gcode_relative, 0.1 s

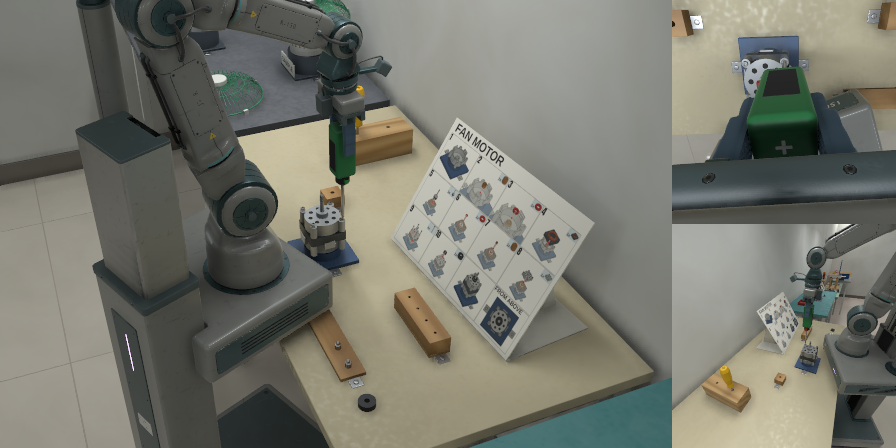R 300 -19 284, 5 -1 -100, -31 -95 0, 42. Base. Camera -666 -1029 1112, 55 59 -59, 73 -69 -1

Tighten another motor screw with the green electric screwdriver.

G91 G1 X0.0 Y0.0 Z0.0 A0.0 B0.0 C0.0 S31.9
